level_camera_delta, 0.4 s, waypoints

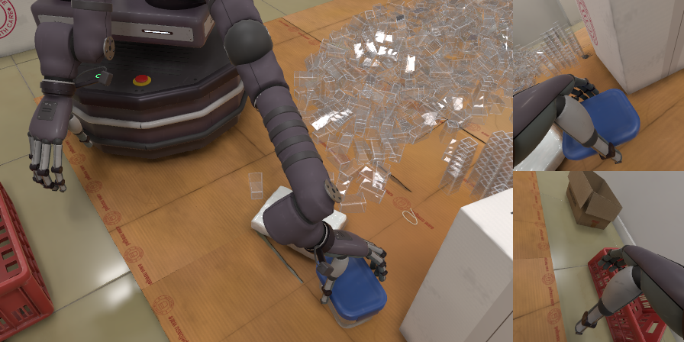R -390 644 673, 0 100 0, -18 0 -98, 114, tips 15 -24 137, 21 109 141, 4 109 141, -13 110 136, -28 111 118. L 201 813 476, 17 96 -21, -92 8 -38, 114, tips 15 24 137, 21 -110 140, 4 -110 140, -13 -110 136, -28 -111 118. Camera 895, 0 70 71, 100 0 0

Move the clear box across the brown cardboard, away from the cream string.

R500500500500500500500 L502500501500500499500t500500500i500500500m501500500r500500500l500500500
